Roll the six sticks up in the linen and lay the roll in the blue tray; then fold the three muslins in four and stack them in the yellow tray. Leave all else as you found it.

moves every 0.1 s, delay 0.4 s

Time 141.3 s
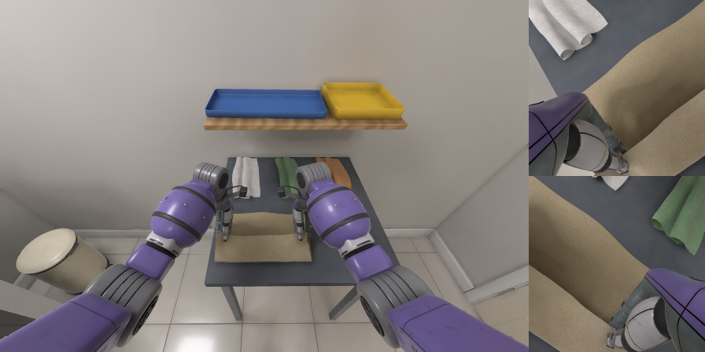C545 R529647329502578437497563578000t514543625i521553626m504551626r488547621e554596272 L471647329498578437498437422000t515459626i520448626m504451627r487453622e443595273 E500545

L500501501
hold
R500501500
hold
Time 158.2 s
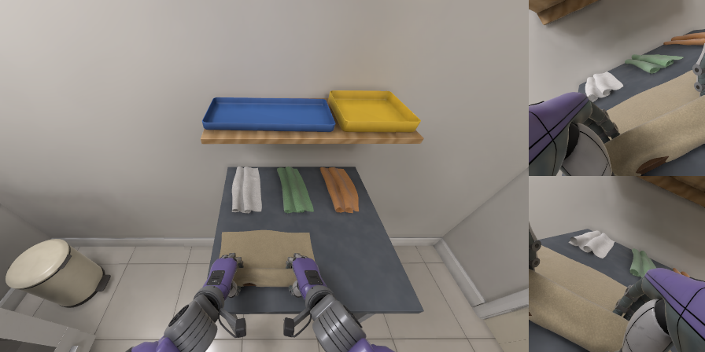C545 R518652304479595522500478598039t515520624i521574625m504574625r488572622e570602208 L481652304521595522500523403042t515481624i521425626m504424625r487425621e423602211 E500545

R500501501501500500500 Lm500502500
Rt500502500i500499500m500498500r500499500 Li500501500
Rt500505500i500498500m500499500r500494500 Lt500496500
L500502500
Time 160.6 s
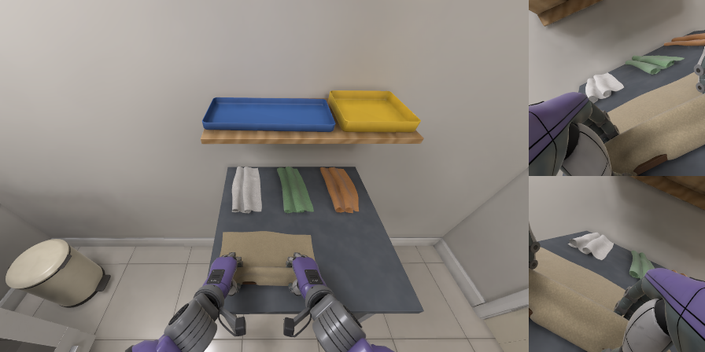C545 R518651305479595523500476597034t515523625i521571625m504574626r488571622e570602207 L480652305521595523500523403034t515477624i521430625m504426626r487429622e423602212 E500545

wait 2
R500502501496500500500 L500502500497499500500
R500502502493500500500 L500501501493499500500
R500501503490500500500 L500501503490500500500
R500501502488500500500 L500501503488500500500
R500501502486500500500 L500501503486500500500
R500501502486500500500 L500501502485500500500
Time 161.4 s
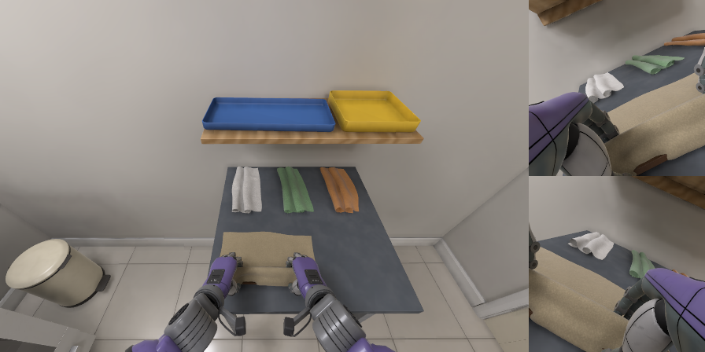C545 R518651305479595522500478598034t515523625i521571625m504574626r488571622e570602208 L480651305521595522500522403034t515477624i521430625m504426626r487429622e423602212 E500545

R500501503486500500500 L500501503486500500500t500499500e497501526
R500499504486500500500 L500501503486500500500r500501500
R500497505486500500500i500499500r500499500 L500500503486500500500t500501500
R500498505487500500500 L500499504486500500500
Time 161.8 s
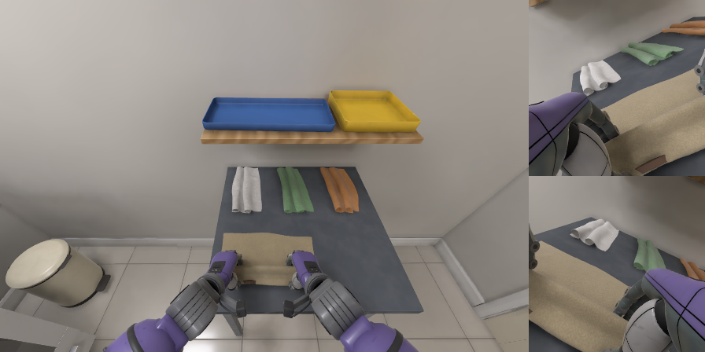C545 R518651306479598507500493600034t515523625i521571625m504573626r488571622e572604216 L480651306521598507500508400032t515475624i521430625m504427625r487430622e422603220 E500545

R500499504487500500500m500499500e499500524 L501498504487500500500r500501500
R500498504487500500500 L501498504487500500500
R500498504487500500500t500498500i500501500m500501500r500502500 L500499505487500500500t500502501i500498500r500497500
R500499505487500500500 L500499505487500500500
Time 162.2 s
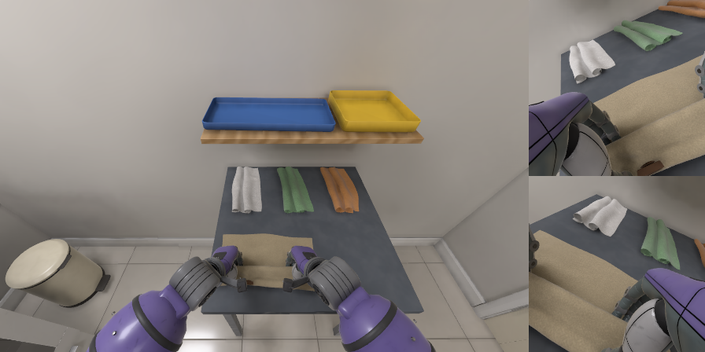C545 R518651306479597490500510600032t515524625i521571625m504571625r488571622e572605226 L480651306521597491500491400031t516475624i521431625m504428625r487431622e421603230 E500545

R500499505487500500500 L500498505487500500500
R500499505487500500500i500501500 L500498505487500500500
R500499504487500500500 L500499505487500500500
R500499504488500500500 L500499504488500500500
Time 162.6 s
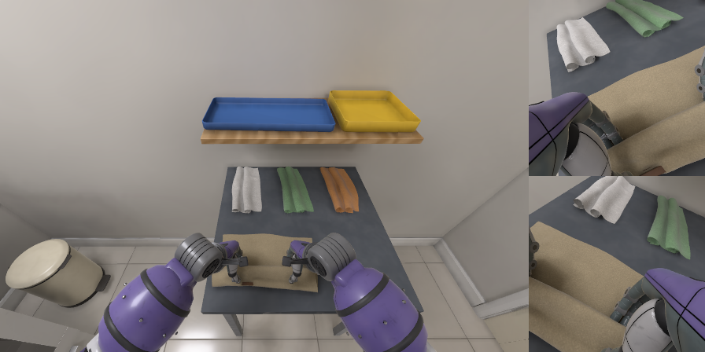C545 R518650307479594472500528596031t515524625i521570625m504570625r488570622e570605236 L481650307520594473500472404031t515476624i521431625m504429625r487432622e424603239 E500545

R500498504490500500500 L500499503490500500500
R500499503493499500500 L500499503493500500500
R500500501496499500500 L499500501496500500500
R500500500
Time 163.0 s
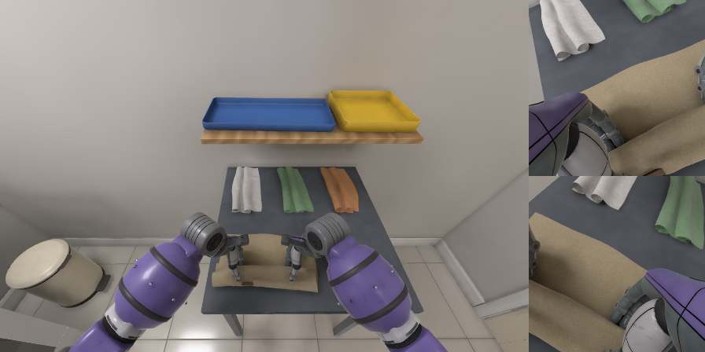C545 R518649308479587455500546589034t515522625i521571625m504571625r488572622e567604245 L481649308521587455500454411034t515478625i521429625m504429625r487428622e427603248 E500545

L500500500
hold
R500500500
R500497501502500500500 L500497501502500500500
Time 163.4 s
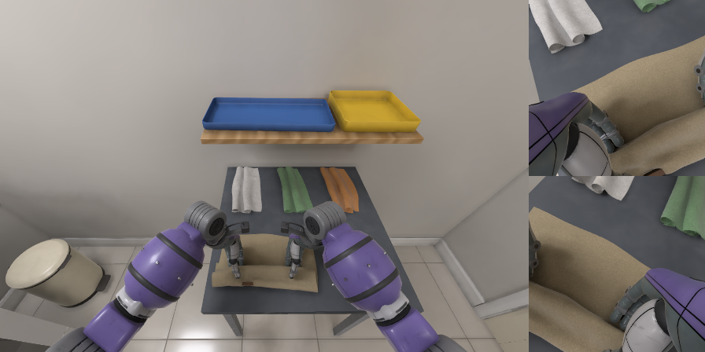C545 R518648309479580444499557582034t515522625i521571625m504571625r488572622e565603251 L480648309521580444500443418034t515478625i521429625m504429625r487428622e430602253 E500545

R500494503504501500500m500501500r500501500 L500493503504500500500t500501500i500499500m500499500r500499500
R501490505507501500500 L499489505507500500500
R502487506509500499500t500502500m500499500r500499500 L499488506509500500500t500499500i500501500m500501500r500501500
R504489503511499498500t500501500i500499500 L496490503511501502500
R506493500512499497500t500503500i500497500m500497500r500497500 L494492500512501503500t500497500m500503500r500503500
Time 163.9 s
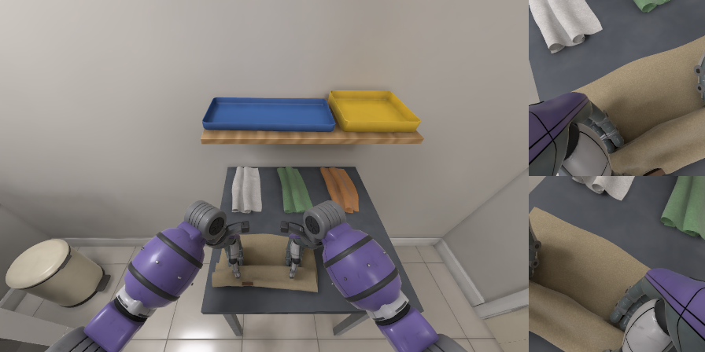C545 R518648309479581445499557582034t515522625i521571625m504571625r488572622e565603251 L481648309521581445500443418034t515478625i521429625m504429625r487428622e429602253 E500545

R509496496512499496500t500504500i500498500m500499500r500497500 L491495497512501504500t500497499m500501500r500503500
R509497494512499495500t500505499i500498500m500499500r500496500 L490498496512501505500t500495499i500502500m500501500r500504500
R510498494512499495500t500503500i500497500m500496500 L489499495512502506500t500497500i500504500m500503500
R511499494512498495500t500503499m500498499r500496500 L490499495512502505500t500497500m500505500r500504500
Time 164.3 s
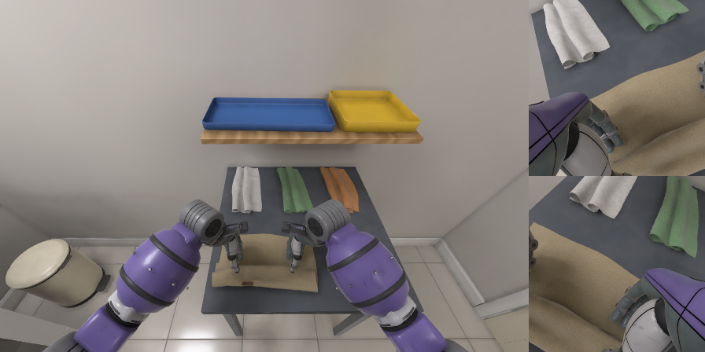C545 R519643312480587455500546589033t515523625i521571625m504571625r488571622e567604248 L480644312520587455500454411033t515477625i521429625m504429625r487429622e427602251 E500545

R511499493513498495500t499500500m500498500 L489498495513501505500t499497500i500504500m500505500
R510499493513499495500t499503500i500495500m500495500r500496500 L490499494513501505500t499496500i500504500m500505500r500504500
R510499494513499494500m500496500 L489499494512501506500i500504500
R511499494512499494500t500503500i500495500m500495500r500497500 L489499495512501505500t500497500i500504500m500503500r500503500
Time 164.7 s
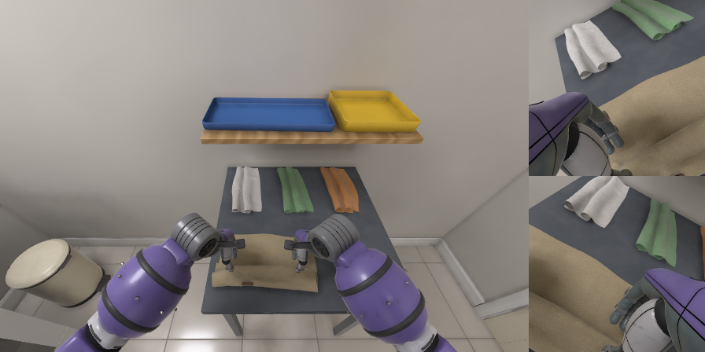C545 R523642311487595471502529596026t515528624i521568625m504569625r488567622e572604241 L475642311513595471501471404026t516473624i521431625m504431625r487433622e422602244 E500545

R509499495509499496500t501500500i500499500m500499500 L491499496510501504500t500499500i500501500m500501500
R506499496507499497500t501503499i500498499m500499499 L494500497507501503500t501497499i500501499m500502499e491496491
Rt500501500i500499500m500499500 L497500498504501502500t501500500i501500500m500501500
Ri500499500 Lt500497500i500502500m500501500
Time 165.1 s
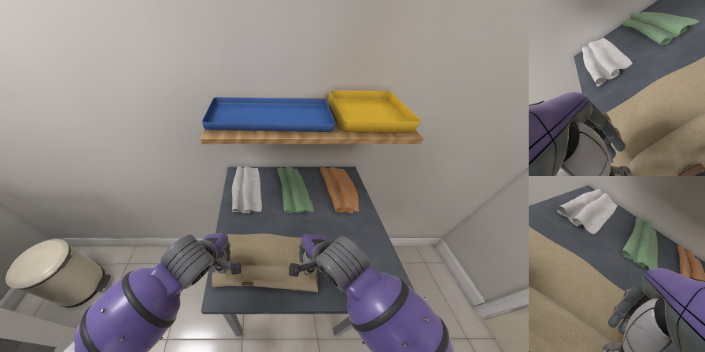C545 R528642309495599489501511599018t515530624i521563625m504563625r488563622e578602232 L471642310505599489501489401017t515469624i521437625m504438625r487437622e417600236 E500545

Rt500502500i500499500m500499500 L500500500t500498500
Ri500498500m500499500 Lm500501500
Rt500500501i500501500m500501500r500501500 Lt500503500i500499500m500498500r500499500
R501501500m500501500 L500501500
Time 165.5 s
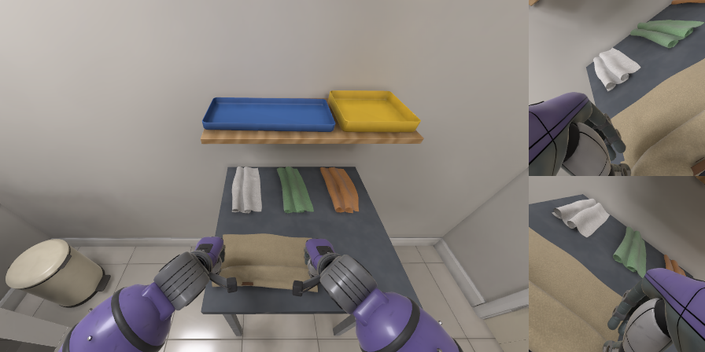C545 R531641307500600500500500600013t515533624i521560625m504562625r488561622e580601226 L468642309500600500500500400012t515466624i521438625m504440625r487439622e413599231 E500545

R501502500t500496500i500504500m500503500r500503500 L500502500t500505500i500497500m500496500r500497500
R501503500t500497500 L500503500i500497500
R500504501 L500504500t500504500i500496500m500497500r500497500
R500505501t500497500i500503500m500503500r500503500 L500505501t500504500i500496500m500497500r500497500
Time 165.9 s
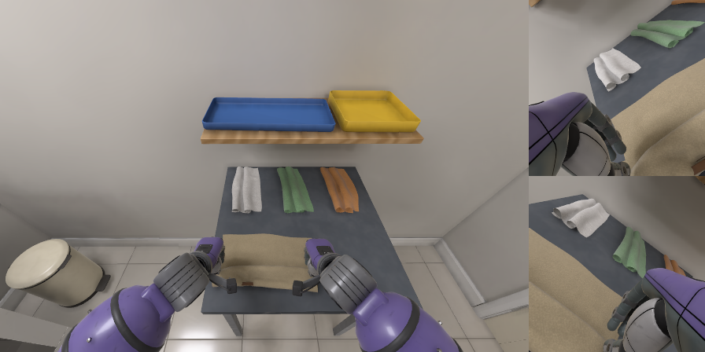C545 R531641307500600500500500600011t515534624i521559625m504561625r488561622e580601226 L468641309500600500500500400010t515465624i521440625m504440625r487439622e413599231 E500545

R500504500 L500505501m500497500r500497500
R501504500t500496500i500504500m500504500r500504500 L500504501t500504500i500496500m500496500r500496500
R501505500m500502500r500502500 L499504500m500496500r500496500
R501505501t500496500i500504500m500504500r500504500 L499504500t500504500i500495500m500496500r500495500
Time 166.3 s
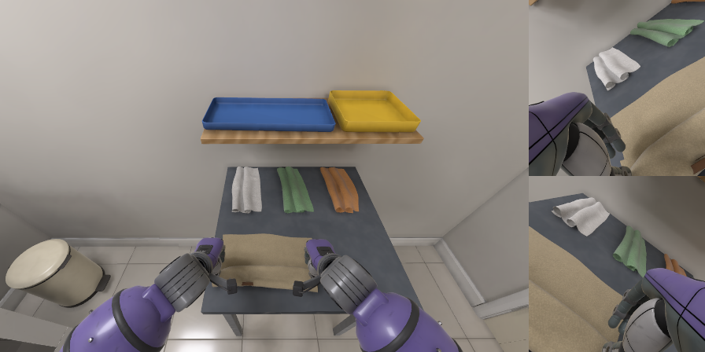C545 R531642308500600500500500600018t515530624i521563625m504563625r488564622e581601226 L468642309500600500500500400018t515470624i521437625m504436625r487436622e413599231 E500545

R500504501t500498500i500502500m500502500r500502500 L499504500m500497500
R500504500t500496500i500504500m500504500r500504500 L500504500t500505500i500496500m500496500r500496500
R500504500i500502500m500502500r500502500 L500505501
R500504500t500495500i500505500m500505500r500504500 L500504501t500505500i500496500m500495500r500496500
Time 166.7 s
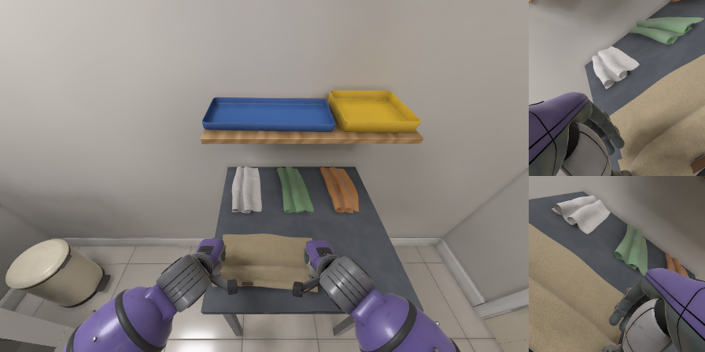C545 R531645308500600500500500600026t515527624i521567625m504567625r488568622e580601226 L468644309500600500500500400029t515475624i521431625m504431625r487431622e413599231 E500545

R500504501t500498500i500502500m500502500r500502500 L500504501m500497500
R501505501t500496500i500504500m500504500r500504500 L500504500t500505500i500495500m500496500r500496500
R501505500i500502500m500502500 L500505500t500503500i500497500
R501506500t500497500i500503500m500503500r500503500 L500506500t500503500i500497500m500497500r500497500
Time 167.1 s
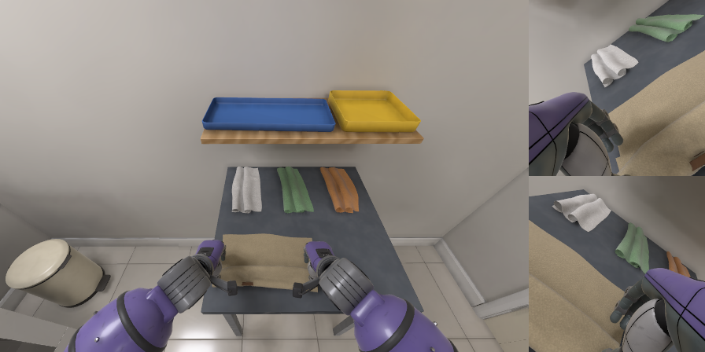C545 R531646308500600500500500600034t515523624i521571625m504571625r488572622e580601226 L467646309500600500500500400038t515480624i521427625m504427625r487426622e414599231 E500545

R500508500 L500508500t500501501
R499509500 L500509500
R500508500 L500509500
R500507500 L500507500
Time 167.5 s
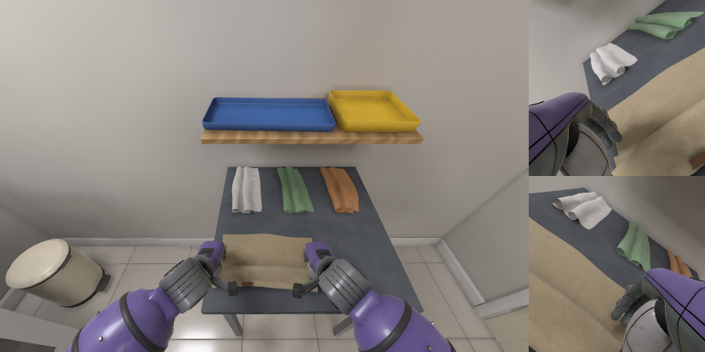C545 R532648308500600500500500600042t515519624i521575625m504575625r488576622e580601225 L467648309500600500500500400048t515484624i521422625m504422625r487422622e414600230 E500545

R500505500 L500505499
hold
L500501500
hold
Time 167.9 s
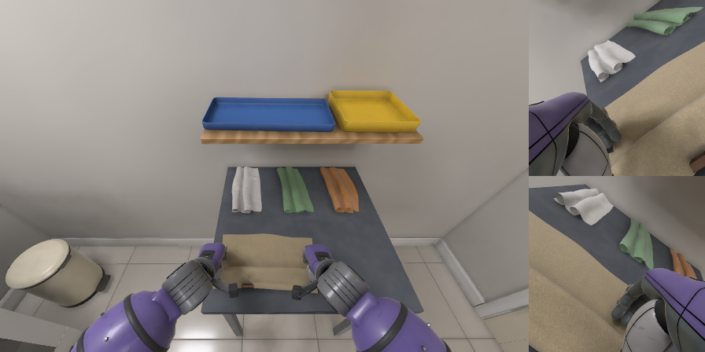C545 R532652308500600499500501600045t515517624i521577625m504577625r487577622e579602225 L467652309500600500500500400050t515486625i521420625m504420625r487420622e415600230 E500545

hold
hold
hold
hold
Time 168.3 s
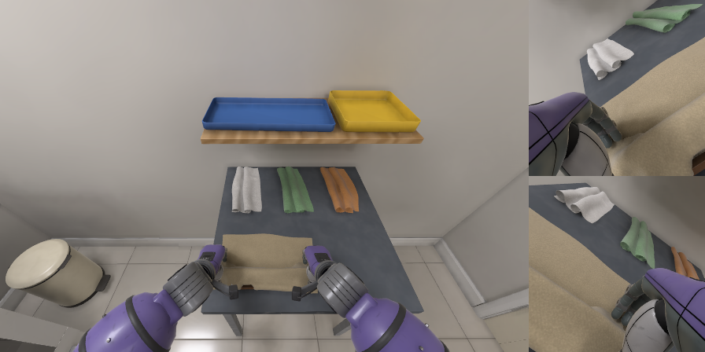C545 R532653308500600500500500600045t515517624i521577625m504577625r487577622e579602225 L467653309500600500500500400050t515485625i521420625m504420625r487420622e415600230 E500545

Rt500503500i500499500r500495500 Lt500498500r500504500
R500501499t501509499i500496500m500498500 Lt501493499i500503500m500502500r500505500
Rt501514498i500493499m500496499r500495500 Lt501487498i500507500m500504499r500505500
Rt501513497i500493499m500495499 Lt501485497i500508499m500505499r500503500
Rt500507499r500497500 Lt500490499i500506500m500505500r500504500
Rt500502500m500497500r500496500 L500500499t500494499i500505500m500505500r500504500
Rt500498501 Lt500499500i500503500r500505500
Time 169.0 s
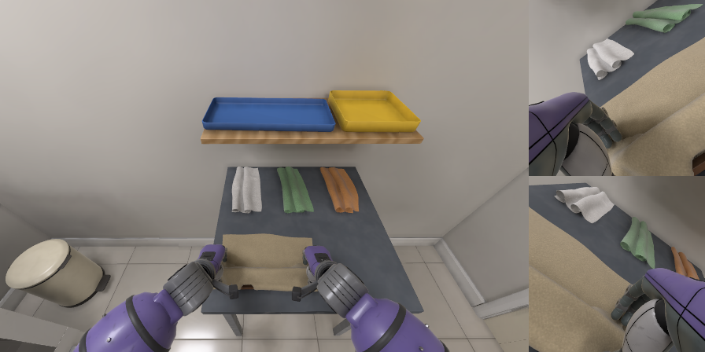C545 R532653308500600500500500600037t515523624i521574625m504576625r488573622e579602225 L467653309500600500500500400045t515481624i521422625m504421625r487424622e415600230 E500545

Rt500502500i500497500m500497500r500497500 Lt500499500i500503500m500503500r500505500
R500499499t500502500r500498500 Lt500501501i500501500
Rt500506499i500496500m500497500r500498500 Lt500497500i500503500m500503500r500503500
R500500499t500507499i500496500m500497500r500498500 L500500499t500495499i500504499m500504499r500502500
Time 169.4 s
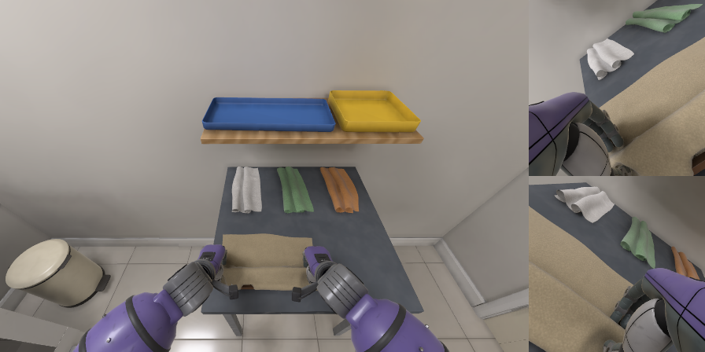C545 R532653308500600500500500600023t516532623i521569624m504571624r488569622e579602224 L467653309500600500500500400025t516469622i521430625m504428625r487429622e415600229 E500545

Rt500504499m500497500r500497500 Lt500497500i500503500m500503500r500502500
Rt500505499i500496499m500496500r500497500 Lt500495499i500504500m500503500r500503500
Rt500502500r500497500 Lt500496499i500503500m500503500
R500500499t500504499i500497499m500497499r500497500 Lt500494498i500505499m500504499r500503500
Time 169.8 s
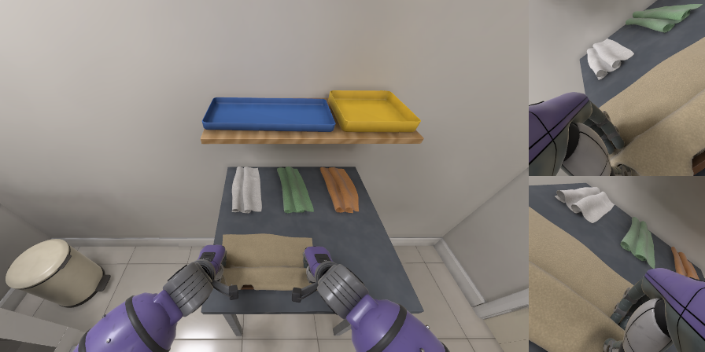C545 R532653308500600500500500600018t516534622i521566624m504568624r488566622e579602224 L467653309500600500500500400022t516468623i521433625m504430625r487433622e415600229 E500545

Rt500504499i500497500m500497500 L501500499t500494499i500504499r500503500
R500500499i500497500r500498500 Lm500503500
Rt500503499m500498500e503498501 Li500502499r500502500
Ri500497500m500498500r500498500 Lt500498499i500502499m500502500r500502500
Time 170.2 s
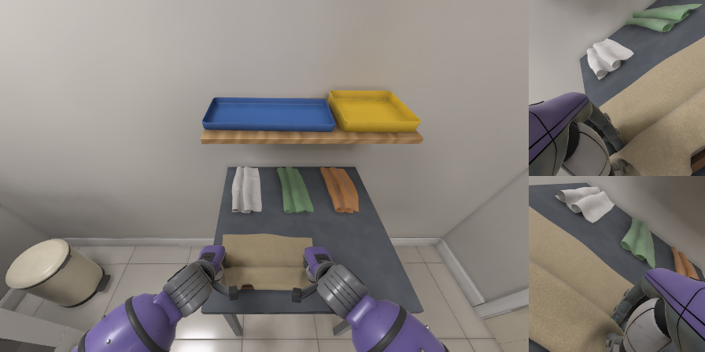C545 R532653308500600500500500600007t516540622i521561623m504564624r488562622e579602224 L467653309500600500500500400010t516462622i521438624m504435624r487437622e415600229 E500545

Rt500502500r500498500 Lt500498500i500502500m500502500r500502500
Rr500498500 Lt500499500
Rt500503500i500497499m500498500r500498500 Lt500498500i500502500r500501500
Rt500504499i500496499r500498500 Lt500497499i500503500m500502500r500502500
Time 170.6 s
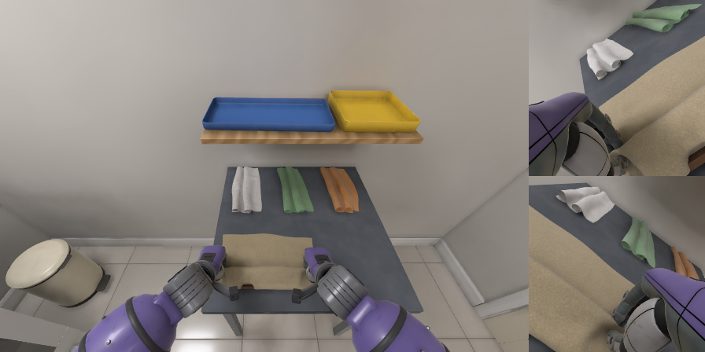C545 R531653307500600500500500600001t516544621i521558624m504561624r488560622e580602224 L467653309500600500500500400002t516457621i521441623m504438624r487439622e415600229 E500545

R500500499t501505499m500498500r500498500 Lt500496499
Ri499495498m500498499r500498500 L499500499i500504499m500502500r500502500
Rt501505498 Lt501495499m500502500r500502500
Rt500505498i500494498m500498499r500498500 Li499505498
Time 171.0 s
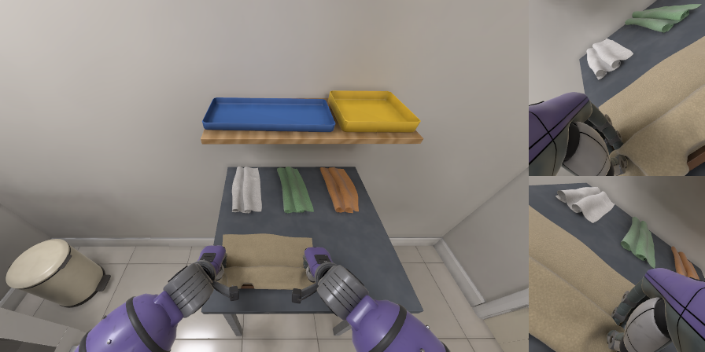C545 R531653307500600500500500600000t516544621i521557624m504559624r488557622e580601225 L467653309500600500500500400000t516457621i521442624m504440624r487442622e415600229 E500545

Rm500499500 Lm500502499
Lt501494498m500502499r500501500
R500500499 Lm500502499
Rm500499500
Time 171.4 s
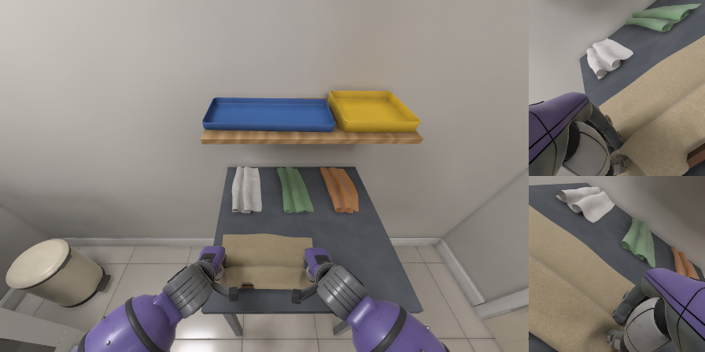C545 R531653307500600500500500600000t516545621i520558624m504557624r488555622e580601224 L467653308500600500500500400000t516456622i521442624m504442624r487444622e415600229 E500545

hold
hold
Li500506499
Rt501506498
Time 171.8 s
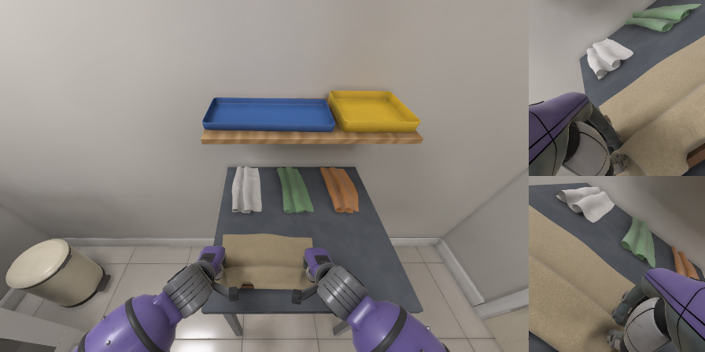C545 R531653307500600500500500600000t516545621i521557624m504556624r488554622e580601224 L467653308500600500500500400000t516456622i520442624m504443624r487445622e415600229 E500545

Lt501494498m500502500r500501500
Li500507498
Lm500502500
Rm500499500 Lt501492497m500502499r500501500
Ri499493498 Lm500502499
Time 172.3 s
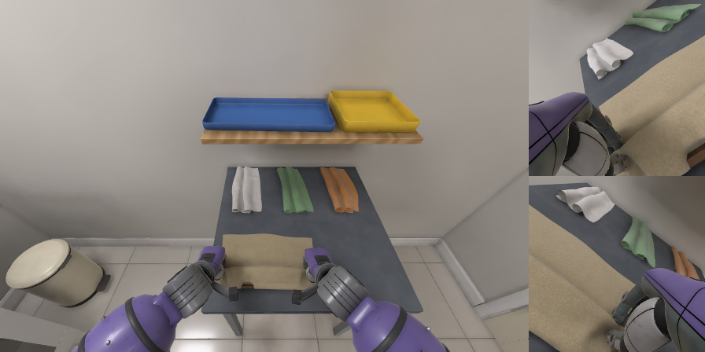C545 R531653307500600500500500600000t516545622i521557624m504556624r488554622e580601224 L467653308500600500500500400000t516456622i521443625m504443624r487445622e415600229 E500545

Lm500502499
hold
Rr500499500
Rm500499500
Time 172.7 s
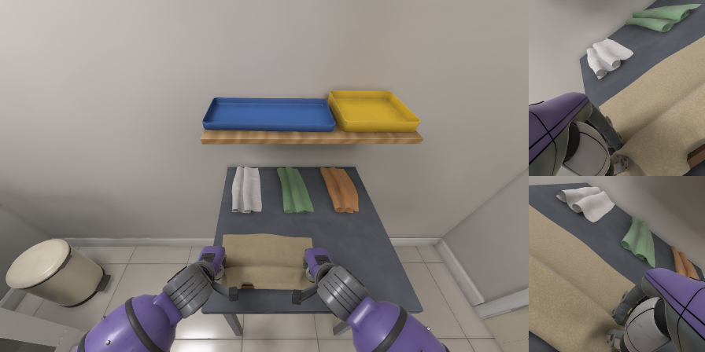C545 R531653307500600500500500600000t516545622i522558624m504556624r488554622e580601224 L467653308500600500500500400000t516456622i521443625m504444624r487447622e415600229 E500545

Lr500501500
R500498499501500500500t501507498 L500498499
R500496498502500500500m500499499 L500496498501500500500
R501494497503500500500 L500493498503500500500
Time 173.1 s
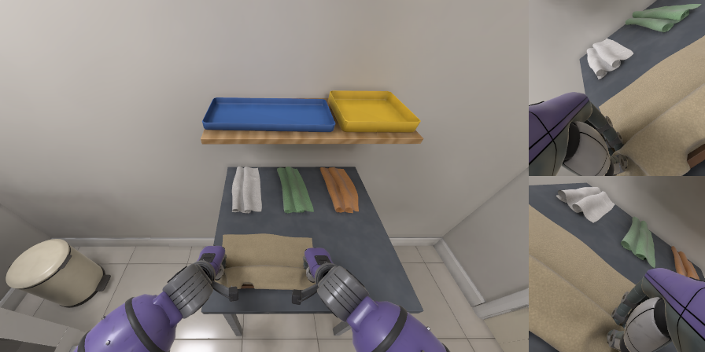C545 R531653307500600500500500600000t516545622i521557625m504556624r488554622e580601224 L467653308500600500500500400000t516456622i521443625m504445624r487447622e415600229 E500545

R501492497503500500500t501507497i499492497m500498499r500499500 L500492497503500500500
R501491496503500500500 L500491497503500500500
R500490496503500500500 L499491497503500500500
R500491495504500500500i500492498 L499491496504500500500
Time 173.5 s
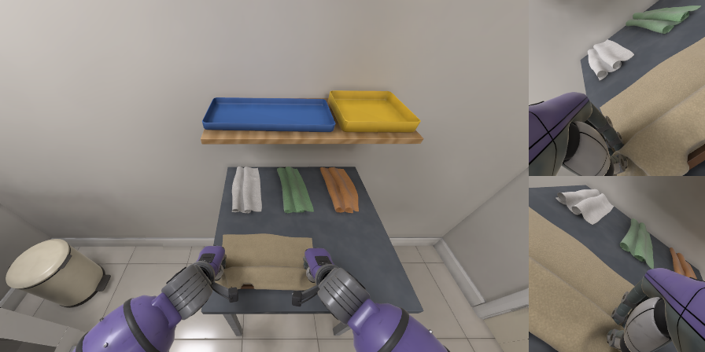C545 R531652306500600501500499600000t516545622i521557625m504556624r488553622e580601223 L467652308500600501500501400000t516456622i521443625m504445624r487448622e415600228 E500545

R500492494505500500500 L499491494505500500500
R501492493506500500500 L500492493506500500500
R501493492506500500500 L500493493506500500500e495497489
R500493493506500500500 L500494493506500500500e495497489
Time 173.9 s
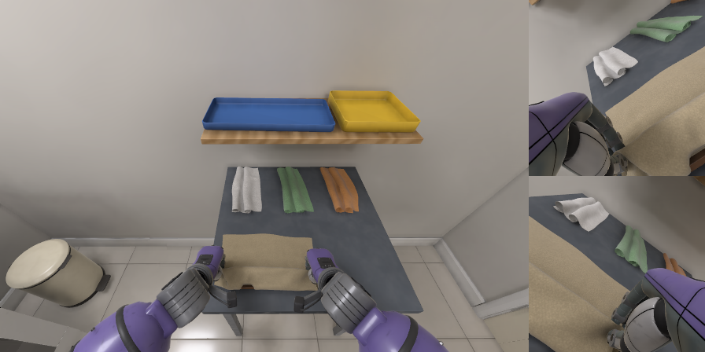C545 R532648305500600506500494600000t515545622i520557625m504555624r488552622e581600220 L467648307500600506500506400000t516456622i521443625m504445624r487448622e413599226 E500545

R500493493506500500500 L499494492506500500500e497497488
R500494494505500500500 L500494493505500500500e498497489
R501496495503500500500 L500495495503500500500
R500497498502500500500 L500497498502500500500
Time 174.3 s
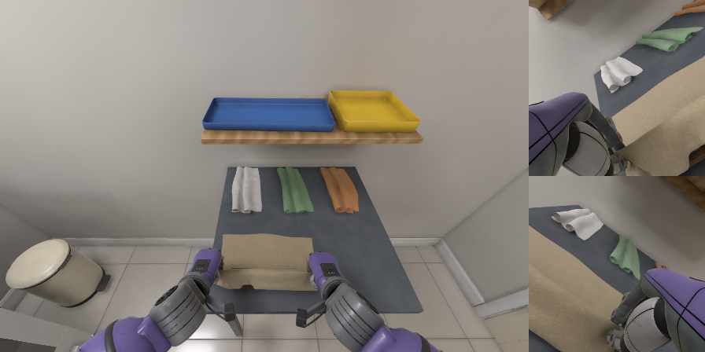C545 R532645302500599514500486599000t516545622i521556625m504555624r488552622e582599215 L467645304500599514500514401000t516456622i521443625m504445624r487448622e412598221 E500545

hold
hold
hold
hold
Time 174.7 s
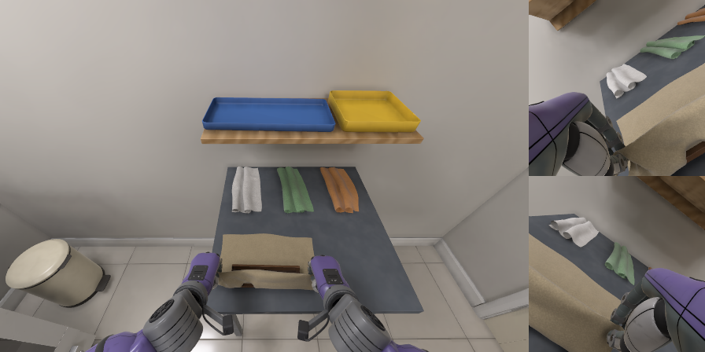C545 R532642300500598520500480598000t516545622i521556625m504555624r488552622e583598210 L467642302500598520500520402000t516456622i521443625m504445624r487448622e411597217 E500545

hold
hold
hold
R500501497 L500501497
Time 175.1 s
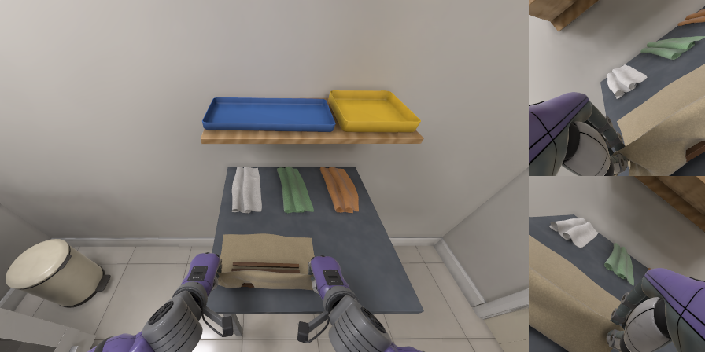C545 R532642300500598521500479598000t516545622i521556625m504555624r488552622e583597210 L467642302500598521500521402000t516456622i521443625m504445624r487448622e411596217 E500545

R500501494501500500500 L500501494
R500501490 L500501490501500500500
R500501487501500500500 L500501488502500500500
R501502486502500500500 L500502487502500500500
